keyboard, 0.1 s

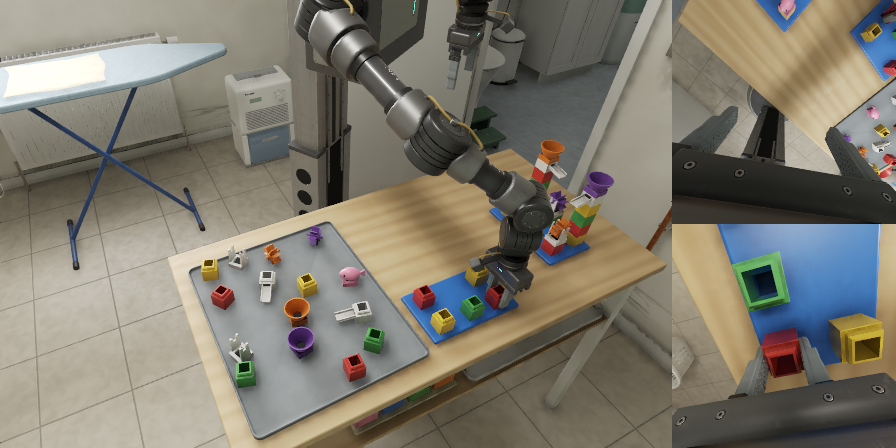R 395 916 739, 0 100 0, -44 0 90, 37. L 314 542 1141, 0 100 0, -53 0 -85, 110. Base. Camera 953, 0 68 74, 100 -1 0

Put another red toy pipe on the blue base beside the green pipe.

R> r2 z13
